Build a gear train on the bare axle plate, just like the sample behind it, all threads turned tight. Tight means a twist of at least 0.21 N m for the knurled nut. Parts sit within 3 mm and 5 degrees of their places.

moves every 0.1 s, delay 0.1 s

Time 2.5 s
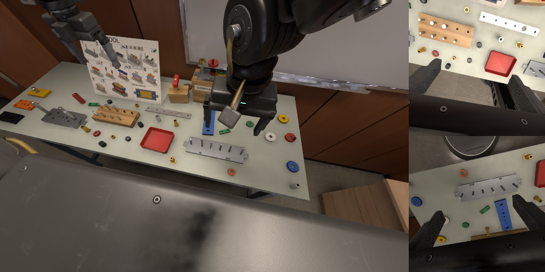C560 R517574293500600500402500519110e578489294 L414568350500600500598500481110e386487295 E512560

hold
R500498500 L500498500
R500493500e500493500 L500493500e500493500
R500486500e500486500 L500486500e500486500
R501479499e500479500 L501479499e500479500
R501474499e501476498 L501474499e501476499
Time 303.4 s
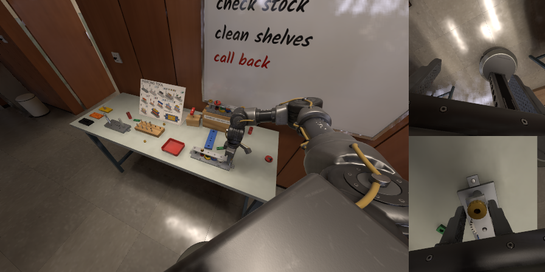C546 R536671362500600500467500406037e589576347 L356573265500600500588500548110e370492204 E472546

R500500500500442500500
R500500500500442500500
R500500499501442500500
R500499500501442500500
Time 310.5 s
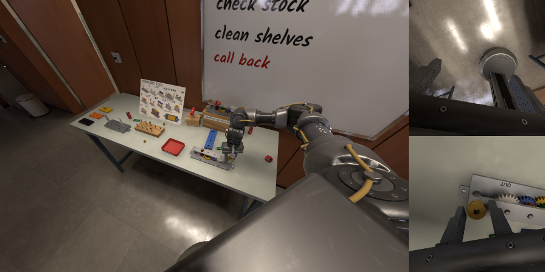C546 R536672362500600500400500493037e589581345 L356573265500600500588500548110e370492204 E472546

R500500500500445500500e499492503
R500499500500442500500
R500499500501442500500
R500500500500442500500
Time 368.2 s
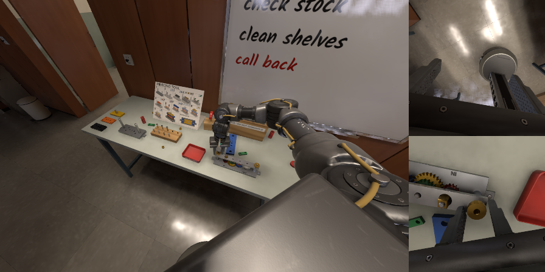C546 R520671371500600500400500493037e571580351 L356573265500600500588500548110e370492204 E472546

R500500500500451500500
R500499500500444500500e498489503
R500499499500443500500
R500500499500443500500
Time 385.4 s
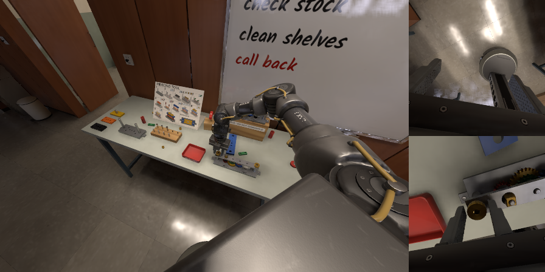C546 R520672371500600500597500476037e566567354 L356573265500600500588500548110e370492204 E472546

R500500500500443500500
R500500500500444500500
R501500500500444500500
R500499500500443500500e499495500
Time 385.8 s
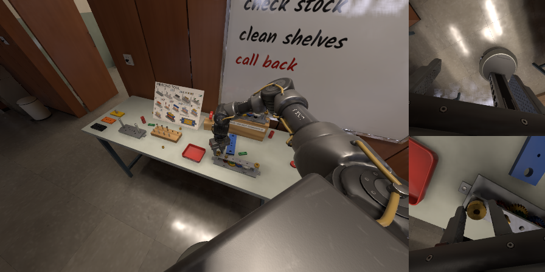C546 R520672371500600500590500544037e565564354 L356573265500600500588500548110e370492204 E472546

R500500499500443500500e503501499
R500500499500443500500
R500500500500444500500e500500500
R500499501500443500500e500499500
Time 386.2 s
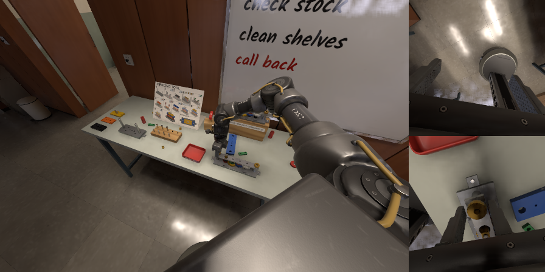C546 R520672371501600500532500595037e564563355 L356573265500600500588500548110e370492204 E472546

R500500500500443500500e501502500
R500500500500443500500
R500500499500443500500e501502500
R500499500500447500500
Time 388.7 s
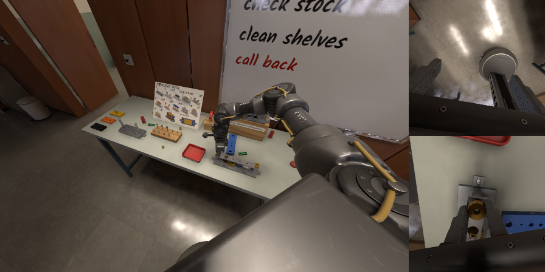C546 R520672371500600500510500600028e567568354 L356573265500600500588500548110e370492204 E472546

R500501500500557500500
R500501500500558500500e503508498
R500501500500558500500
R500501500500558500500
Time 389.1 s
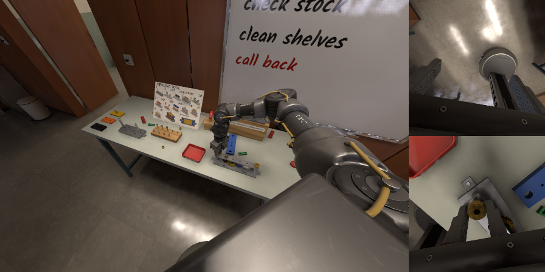C546 R520672371500600500577500564028e569572353 L356573265500600500588500548110e370492204 E472546

R500501500500558500500
R500500500500557500500
R500500500500557500500
R500500500501557500500
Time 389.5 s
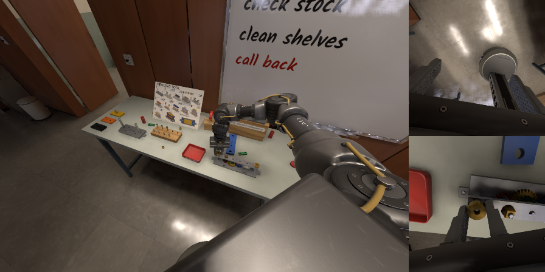C546 R520672371500600500599500490028e570576352 L356573265500600500588500548110e370492204 E472546

R500500500501557500500e502506498
R500500500500557500500
R500500500500557501500e501499500
R500500500500557501500
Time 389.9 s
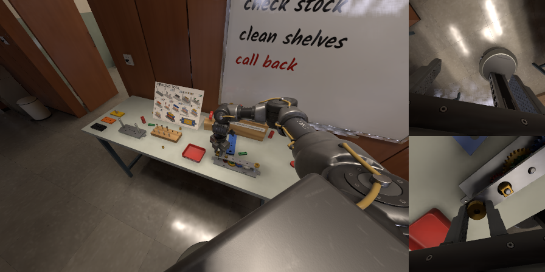C546 R520672371501600500563500423028e571579351 L356573265500600500588500548110e370492204 E472546

R500500500500557500500e501498500
R500500500500558500500e500500500
R500500500500557500500e500499500
R500500500500557500500e500499500
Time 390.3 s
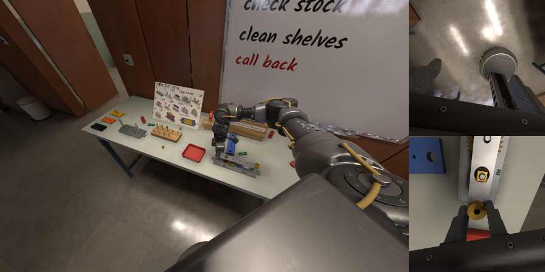C546 R520672371500600500490500401028e571579351 L356573265500600500588500548110e370492204 E472546

R500500500500557500500
R500500500500557500500e500500500
R500500500500557500500e501499500
R500500500500557500500
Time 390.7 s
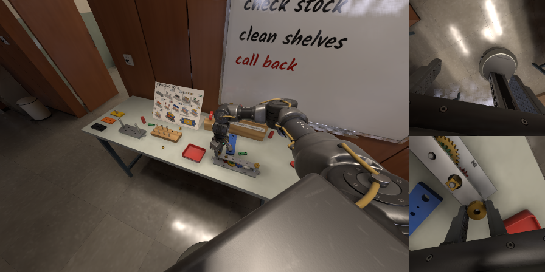C546 R520672371500600500416500445028e571579351 L356573265500600500588500548110e370492204 E472546

R500500500500545500500
R500500500500524500500
R500500500500508500500
hold
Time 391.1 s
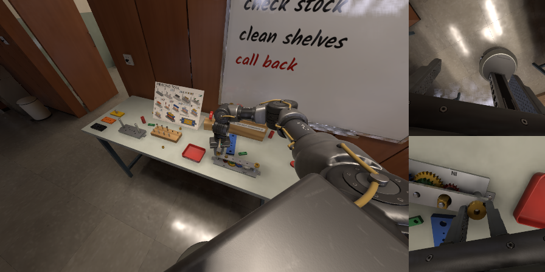C546 R520672371500600500400500492028e571581350 L356573265500600500588500548110e370492204 E472546

hold
R500500500500500500510
R500500500500500500509
hold
hold
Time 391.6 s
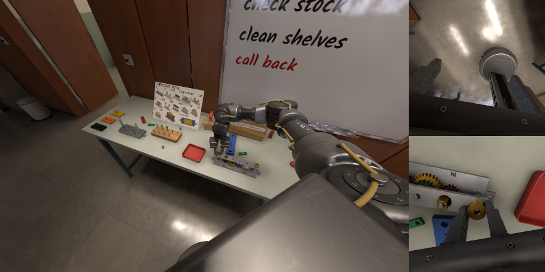C546 R520672371500600500400500494028e571581350 L356573265500600500588500548110e370492204 E472546

R500500500500496500500
R500500500500478500500
R500500500500459500500
R500500500500448500500e499489503
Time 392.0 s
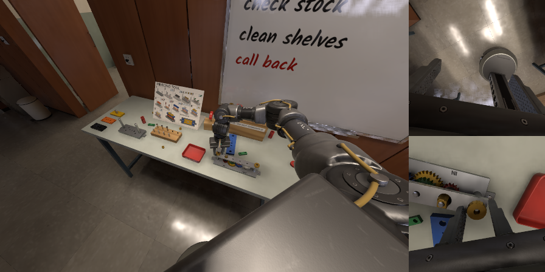C546 R520672371500600500401500483037e571580350 L356573265500600500588500548110e370492204 E472546

R500499500500445500500
R500499500500445500500
R500500499500444500500
R500500499500445500500
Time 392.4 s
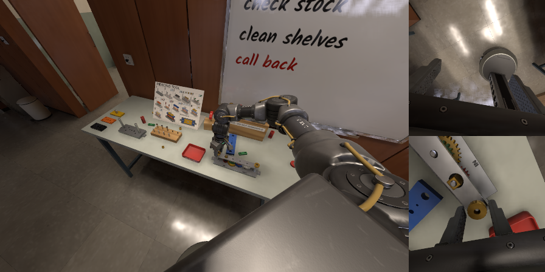C546 R520672372500600500438500421037e570576352 L356573265500600500588500548110e370492204 E472546

R500500500500444500500e496489503
R500499501500445500500
R501500500500445500500
R500500499500446500500
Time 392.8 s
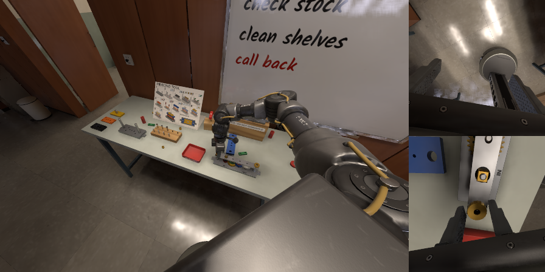C546 R520672372500600500510500401037e569573353 L356573265500600500588500548110e370492204 E472546

R500500500500446500500
R500499500500445500500e494488503
R501500500500445500500
R500499500500445500500
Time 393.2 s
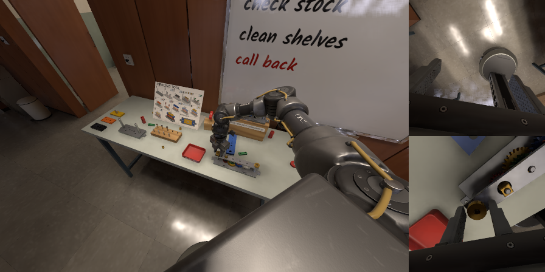C546 R520672371500600500576499435037e567570353 L356573265500600500588500548110e370492204 E472546

R500500500500445500500
R500500500500445500500
R500500500500445500500e493487502
R500499500500445500500e497492501
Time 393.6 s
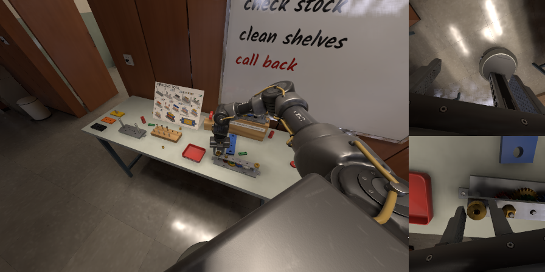C546 R520672371501600500600499505037e566566354 L356573265500600500588500548110e370492204 E472546

R500499500500445500500
R500500499500446500500e500499500
R500500500500449500500e500501500
R500500500500466500500
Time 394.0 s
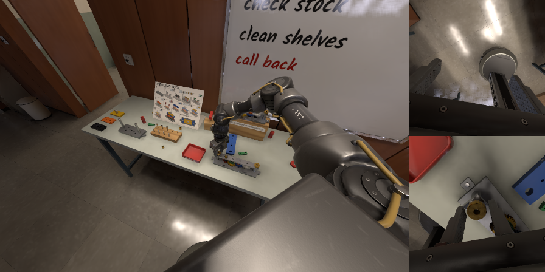C546 R520672371500600500569500573037e564563355 L356573265500600500588500548110e370492204 E472546

hold
hold
hold
R500500500500500500482
hold
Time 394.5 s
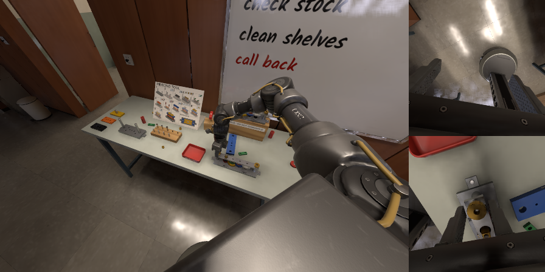C546 R520672372500600500544500590037e564563355 L356573265500600500588500548110e370492204 E472546

hold
hold
R501500500
hold
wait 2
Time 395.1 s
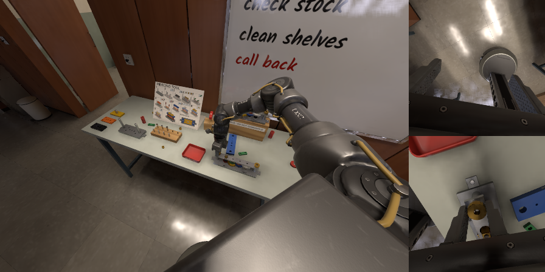C546 R520672371500600500544500590028e564563355 L356573265500600500588500548110e370492204 E472546

R501501500500512500500
R501501500500533500500
R501501500500549500500
R501501500500556500500
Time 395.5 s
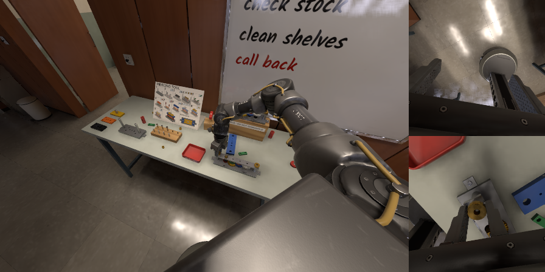C546 R520672372500600500567500574028e565565354 L356573265500600500588500548110e370492204 E472546

R500501500500557500500
R500501500500558500500e504508498
R500501500500558500500
R500500500500558500500
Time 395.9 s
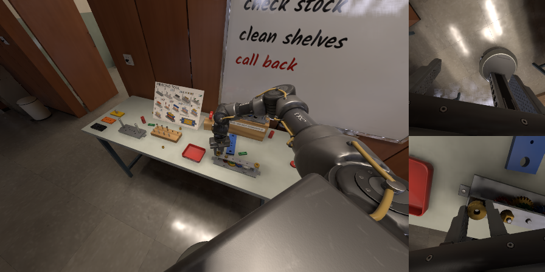C546 R520672372500600500600500505028e567569354 L356573265500600500588500548110e370492204 E472546

R500500500500557500500
R500500500500557500500
R500500500500557500500
R500500500500557500500
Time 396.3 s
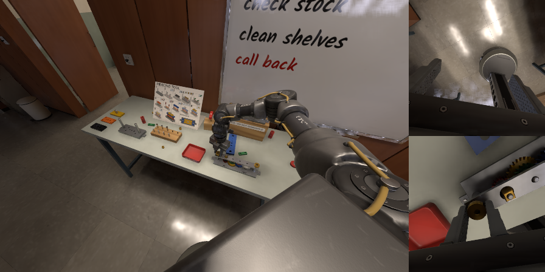C546 R520672371500600500574499433028e569573352 L356573265500600500588500548110e370492204 E472546

R500500500501557500500e503507498
R500500500501556500500
R500500500500552500500
R500500500500546501500
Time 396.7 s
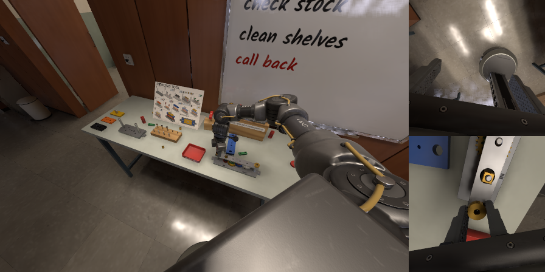C546 R520672371501600500505500400028e570576352 L356573265500600500588500548110e370492204 E472546

R500500500500540501500
R500500500500537500500
R500500500500536500500e500502499
R500500500500536500500e499496501
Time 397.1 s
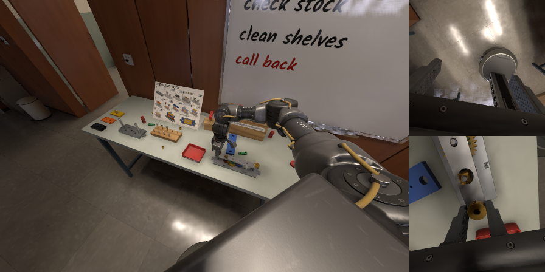C546 R520672371500600500452500412028e571580351 L356572265500600500588500548110e370492204 E472546

R500500500500536500500
R500500500500537500500
R500500500500537500500
R500500500500538500500e501503499
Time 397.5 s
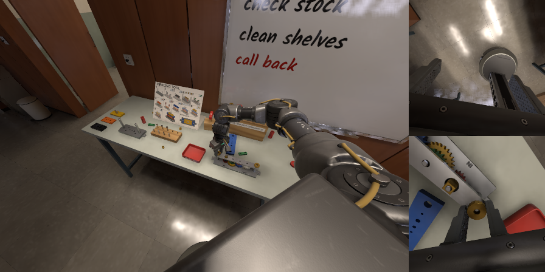C546 R520672371500600500416500445029e571580351 L356573265500600500588500548110e370492204 E472546

R500500500500531500500
hold
R500500500500505500500
hold
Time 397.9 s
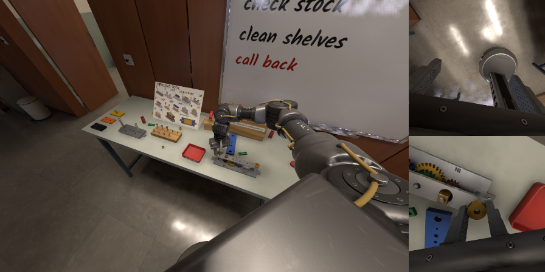C546 R520672371500600500403500475029e571581350 L356573265500600500588500548110e370492204 E472546

hold
R500500500500511500500
R500500500500520500500
R500500500500517500500
hold
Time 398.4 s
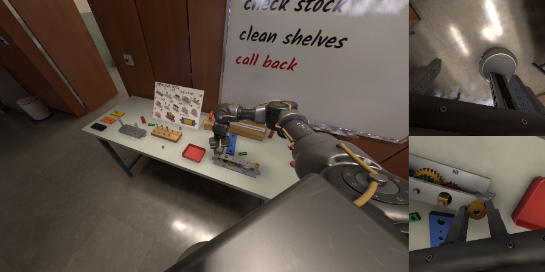C546 R520672371500600500401500488029e571581350 L356573265500600500588500548110e370492204 E472546

hold
hold
R500500500500502500511
hold
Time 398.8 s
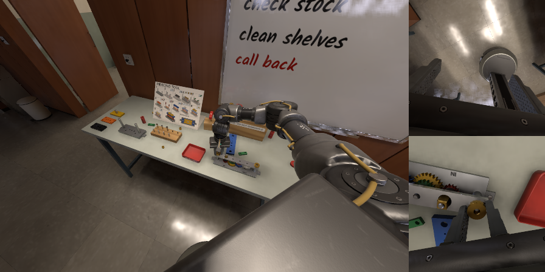C546 R520672372500600500400500494028e571582350 L356573265500600500588500548110e370492204 E472546

hold
hold
R500494499
R500485499e503486503
R509478500500497500522e510477504
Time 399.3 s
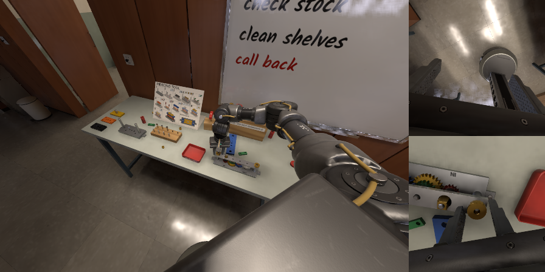C546 R520671371500600500400500495039e571581350 L356573265500600500588500548110e370492204 E472546

R523479499500491500500e523473501
R539485497500485500500e535477496
R550493495500481500500e544482490
R557498495500479500500
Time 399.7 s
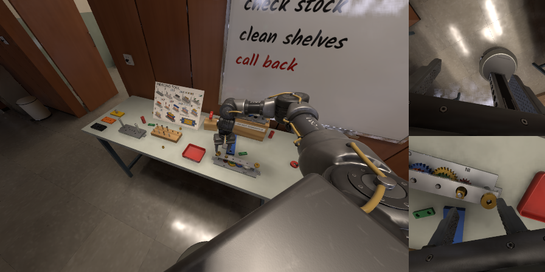C546 R528664371500600500401500484061e580572351 L356573265500600500588500548110e370492204 E472546

R558500496500478500500
R557500496500478500500
R557500496499478500500
R556500495499478500500
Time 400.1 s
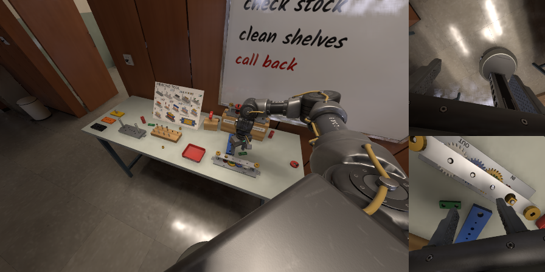C546 R550663370500600501410500456061e598568344 L356573265500600500588500548110e370492204 E472546

R557500496500478500500
R557500495500478500500
R558500496500478500500
R557500496500478500500
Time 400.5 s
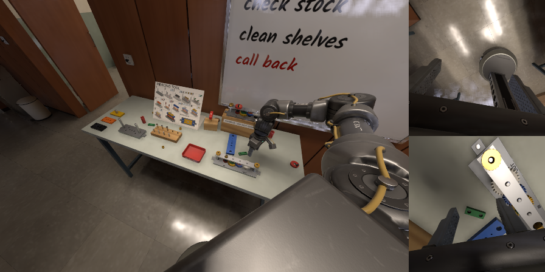C546 R573663368500600500428500431061e614565334 L356573265500600500588500548110e370492204 E472546

R557500496501478499500
R556499496501478499500
R556499495500478500500
R557500495500478500500
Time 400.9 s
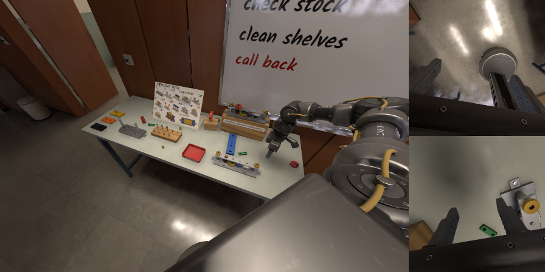C546 R596663367500600500452500412061e625562324 L356573265500600500588500548110e370492204 E472546

R558500496500478500500
R557500496500478500500
R557500496500477500500
R555503496500478499500
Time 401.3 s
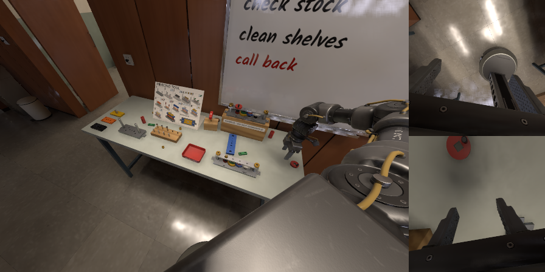C546 R618663366499600500481500402061e632560316 L356573265500600500588500548110e370492204 E472546

R550507497501480499500
R538513497501485499500
R521518498500492500500
R507516500500497500500
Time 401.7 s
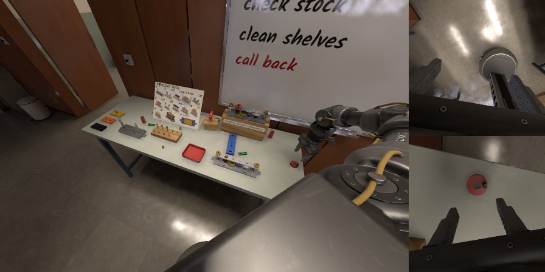C546 R638666364500600500507500400061e633560314 L356573265500600500588500548110e370492204 E472546

R501509500
hold
hold
hold
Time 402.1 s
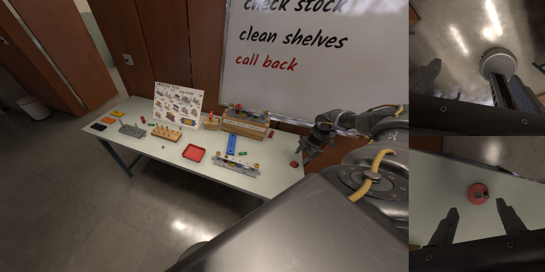C546 R640670364500600500510500401061e632562315 L356573265500600500588500548110e370492204 E472546

R500510499500499500500
R499521499500498500500
R499529499500498500500
R500530499500498500500
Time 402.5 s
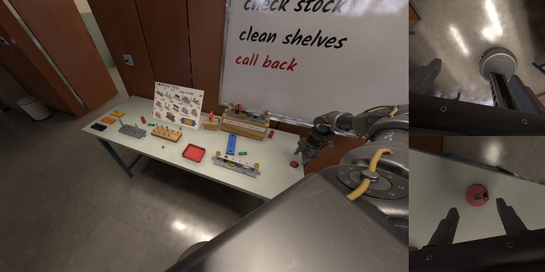C546 R640674364500600500511500401061e631564317 L356573265500600500588500548110e370492204 E472546

R500526500
R499520500
R500514500
R500511499e495506504
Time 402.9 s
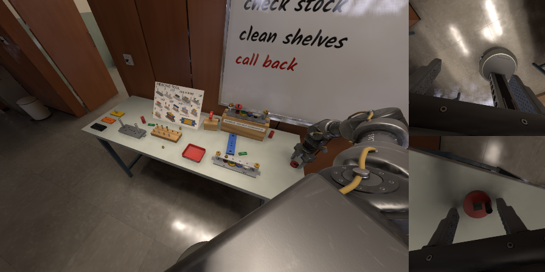C546 R640685364500600500513500401061e627570321 L356573265500600500588500548110e370492204 E472546

R500507499e496501504
R500502500e498499503
Re500499500
hold
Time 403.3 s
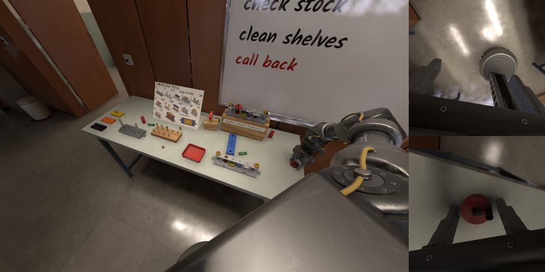C546 R640688364500600500513500401061e625572322 L356573265500600500588500548110e370492204 E472546

hold
hold
R500500500500500500476
hold
hold
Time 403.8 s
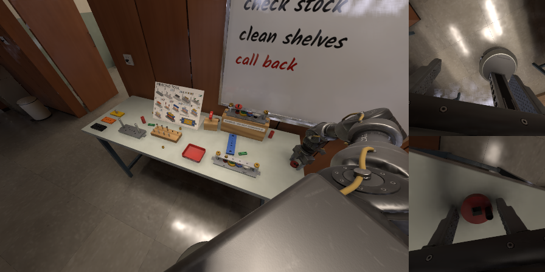C546 R640688364500600500513500401061e625572322 L356573265500600500588500548110e370492204 E472546

hold
hold
hold
R500494500
R500483500
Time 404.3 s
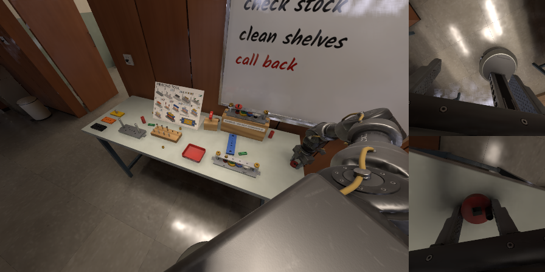C546 R640688364500600500513500401047e625572322 L356573265500600500588500548110e370492204 E472546

R500468500
R498455500
R490450500500501500500
R477454500500503500500
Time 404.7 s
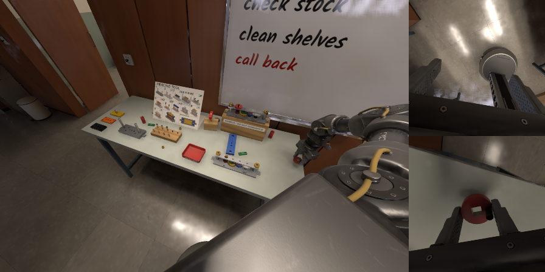C546 R639674364500600500513500401047e630565318 L356573265500600500588500548110e370492204 E472546

R463467501500505500500
R451482503499506500500
R444495504499507500500
R441500505499507500500
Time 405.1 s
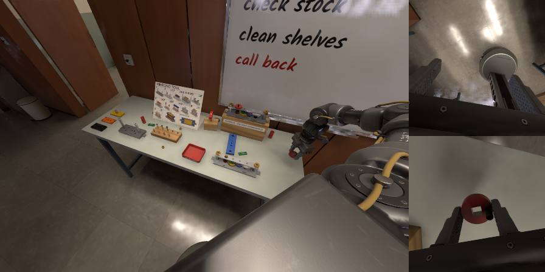C546 R624662365500600500506500400047e634559313 L356573265500600500588500548110e370492204 E472546

R441501504500508501500
R442500503500508501500
R443500503500507500500
R443500503500507500500e479505524
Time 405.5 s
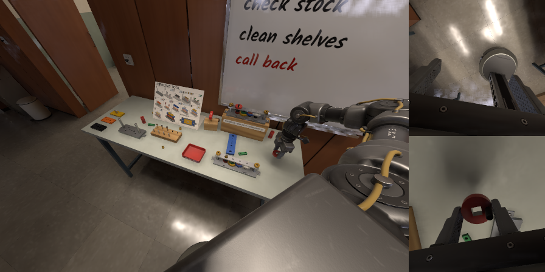C546 R601663366500600500495500400047e629561320 L356573265500600500588500548110e370492204 E472546

R443500504500507501500e475505527
R443500504499507501500
R442500503499507500500
R443500503500507500500
